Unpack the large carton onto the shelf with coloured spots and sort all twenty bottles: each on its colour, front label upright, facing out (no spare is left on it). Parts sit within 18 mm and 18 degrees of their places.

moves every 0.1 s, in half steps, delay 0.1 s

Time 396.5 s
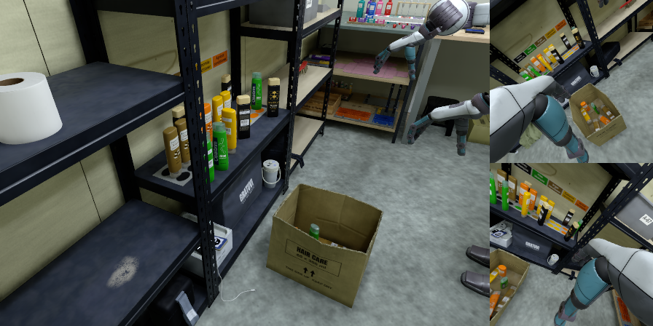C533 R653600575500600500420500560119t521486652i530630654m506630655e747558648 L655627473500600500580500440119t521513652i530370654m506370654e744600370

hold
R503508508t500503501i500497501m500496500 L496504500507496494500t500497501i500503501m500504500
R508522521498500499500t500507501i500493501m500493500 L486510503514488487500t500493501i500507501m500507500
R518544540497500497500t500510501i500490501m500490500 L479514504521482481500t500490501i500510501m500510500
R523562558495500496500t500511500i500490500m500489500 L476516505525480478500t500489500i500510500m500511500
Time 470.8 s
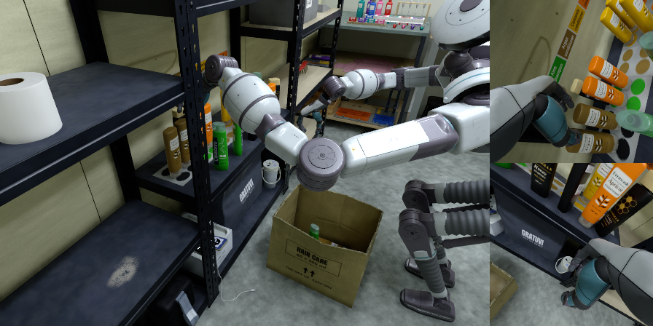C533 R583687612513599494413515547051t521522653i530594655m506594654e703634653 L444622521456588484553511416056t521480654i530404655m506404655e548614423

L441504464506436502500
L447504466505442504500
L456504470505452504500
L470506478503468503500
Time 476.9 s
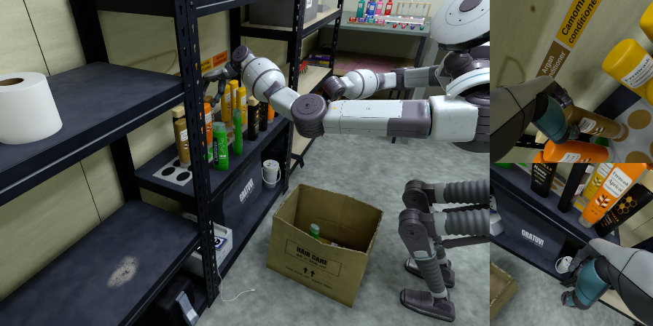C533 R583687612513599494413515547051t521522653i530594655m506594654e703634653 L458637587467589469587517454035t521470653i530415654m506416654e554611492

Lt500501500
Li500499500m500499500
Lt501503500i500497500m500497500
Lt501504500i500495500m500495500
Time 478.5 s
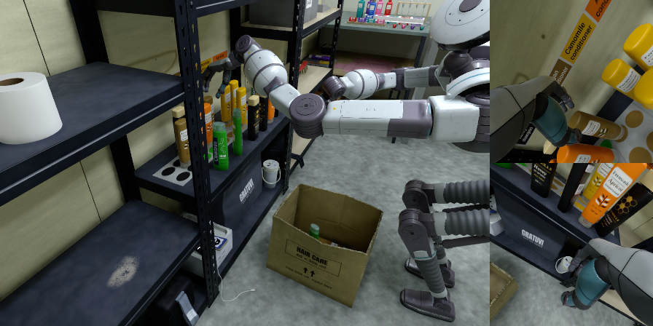C533 R583688612513599494413515547051t521522653i530594655m506594654e703634653 L464626589462589475576515437052t522478653i530406655m506406654e552609487

L569500523501560494500
L570498524498560495500
L571498522500560496500
L571494522502560496500
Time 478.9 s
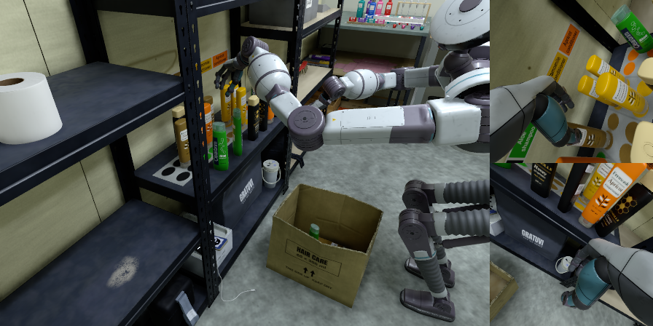C533 R583687612513599494413515547051t521522653i530594655m506594654e703634653 L478625595457590491544512411052t522478653i530406655m506405654e549614476

L572494520502560496500e496512470
L574492521501560498500e498508475
L575494519503560499500e499510482
L575496517503562497500
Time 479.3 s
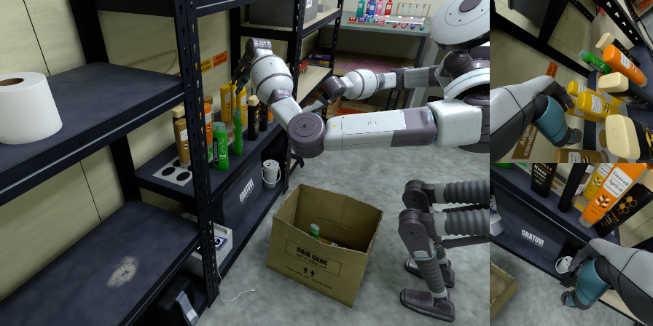C533 R583687612513599494413515547051t521522653i530594655m506594654e703634653 L493624600457590510504512401052t522478653i530406655m506405654e548617470

L575498517503562497500
L576498520503562497500
L574500521503560497500
L565498517505552498500
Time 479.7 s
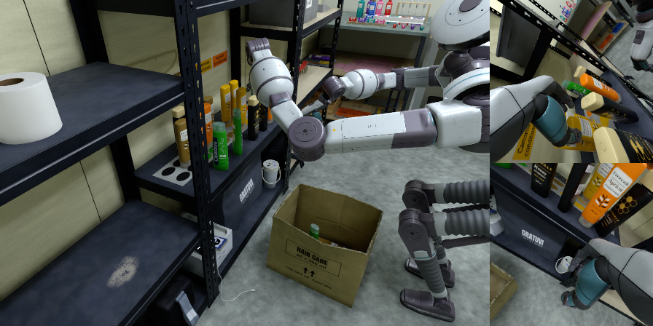C533 R583687612513599494413515547051t521522653i530594655m506594654e703634653 L509623604466590529461515409052t522478653i530406655m506405654e549620469

L551500513503542497500
L535500509503528499500
L523500508501518498500
hold
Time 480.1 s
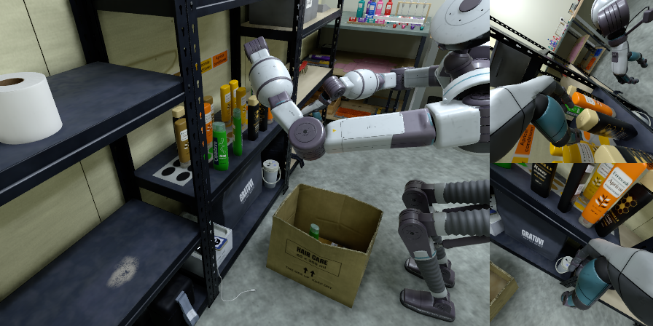C533 R583687612513599494413515547051t521522653i530594655m506594654e703634653 L519623607475589539439517422053t522478653i530406655m506405654e551622473

L504500502
hold
hold
L500522500
L502544501500498500500
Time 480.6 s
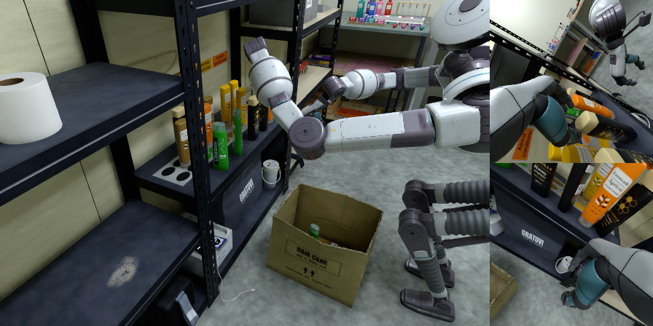C533 R583687612513599494413515547051t521522653i530594655m506594654e703634653 L520623607477589539438517424053t522478653i530406655m506405654e551622474

L500554500e504526486
L500546500t500498500i500502500m500501500
L499536497t500496500i500505500m500505500
L501528498t500494500i500506500m500506500
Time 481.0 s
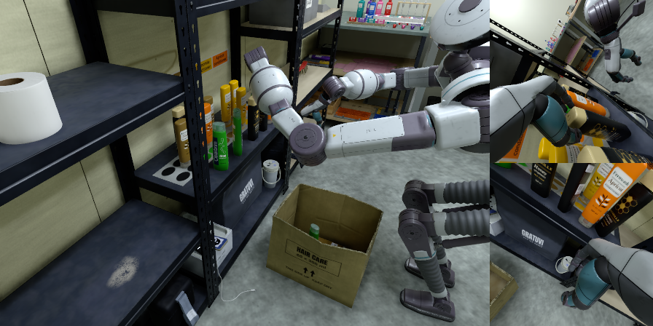C533 R583687612513599494413515547051t521522653i530594655m506594654e703634653 L520633608476589539438517423051t522477653i530407655m506406654e552627472

Lt499492500i500508500m500509500
L500506500t499490500i500509500m500509500
Lt500495500i500505500m500505500
Lt500501500i500501500m500501500
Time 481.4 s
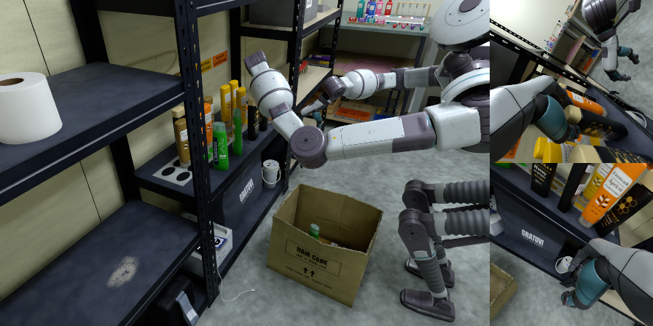C533 R583687612513599494413515547051t521522653i530594655m506594654e703634653 L520636607476589539438517423035t521470654i530416655m506415655e552629472

Lt501488497i500507498m500504498
Lt502474493i500515496m500508497
Lt503465488i500521493m500511496
L500498500t503467489
L501488498t503466489i499523493m500513496
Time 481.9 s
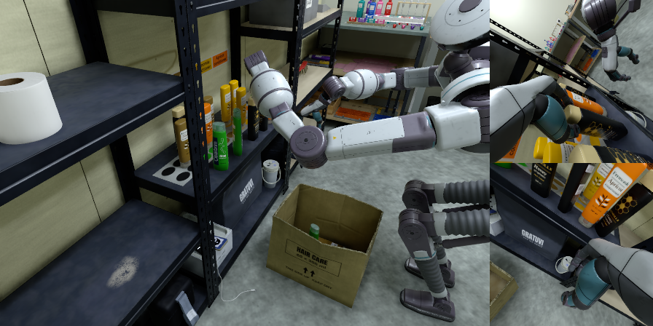C533 R583687612513599494413515547051t521522653i530594655m506594654e703634653 L520636607476589539438517423032t522468653i530417654m506415654e552629472

L502476494500498500500
L511472479498492499500
L522476459497486497500t503468489i500520493m501511496
L530476435494478493500t503470491i500519494m501510497
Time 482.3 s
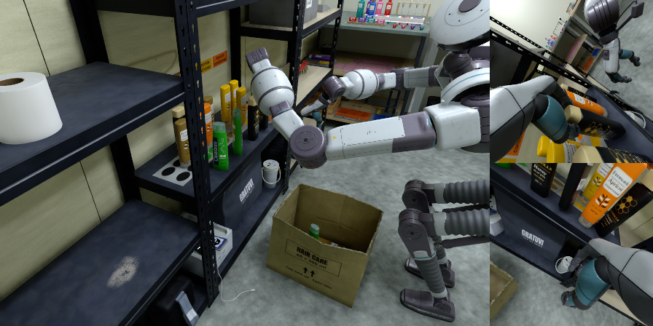C533 R583688612513599494413515547051t521522653i530594655m506594654e703634653 L521632605475590537441516421031t522468653i529417654m505417654e552628470

L533474414492470492500t502472491i500518494m501509497
L532474400492464492500t502473492i500517495
L527476392492462492500t502474492i500516495m500508497e494492397
L513476384491458492500e496484394
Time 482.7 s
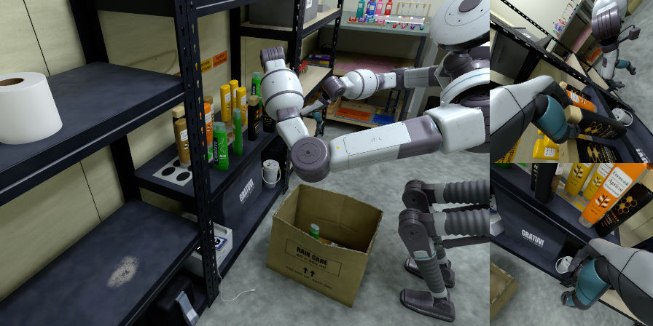C533 R583687612513599494413515547051t521522653i530594655m506594654e703634653 L528628586472592527461515409032t522469653i530418654m506416654e550629453

L498474377491454492500t501474493e499480395
L477474377492452492500e502478403
L457476382492454494500e506474411
L439478389490456498500e504470424
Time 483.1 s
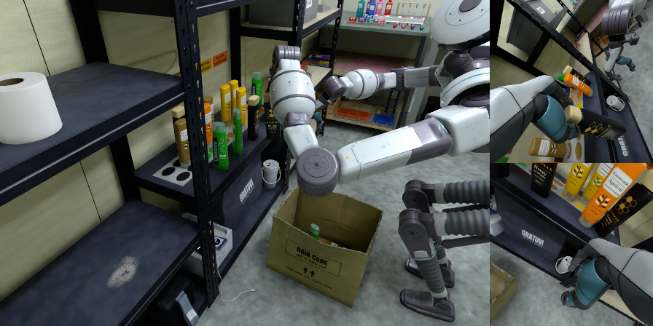C533 R583687612513599494413515547051t521522653i530594655m506594654e703634653 L526623561470595513494511401032t522469653i530418654m505417654e550626431

L427482397489458500500e504470434
L420486403490460502500e505472443
L415490403489462504500e507474449
L415492405489462506500e508476456
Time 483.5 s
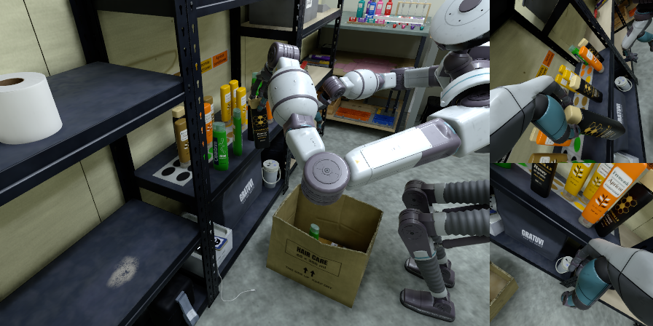C533 R583688612513599494413515547051t521522653i530594655m506594654e703634653 L511620539469595498523505403032t522469653i530418654m505417654e551621417

L415496405487462505500e508476462
L414500406487462505500e505478467
L412506410486464507500e505482474
L409510418486464507500e503486484
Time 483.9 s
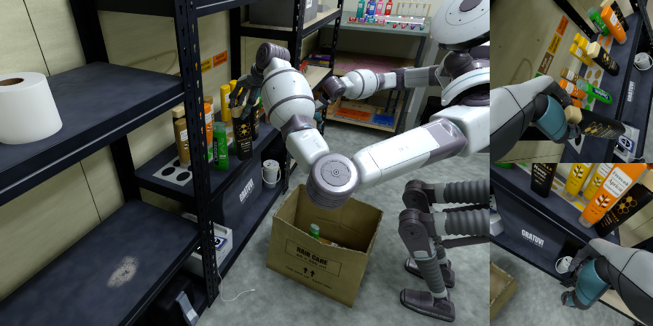C533 R583688612513599494413515547051t521522653i530594655m506594654e703634653 L493620518468593481548499412032t522469653i530418654m505417654e553616408

L403510428488466508500e499488497
L389516444492466508500e491490516
L377520462494466508500
L371522486499468508500
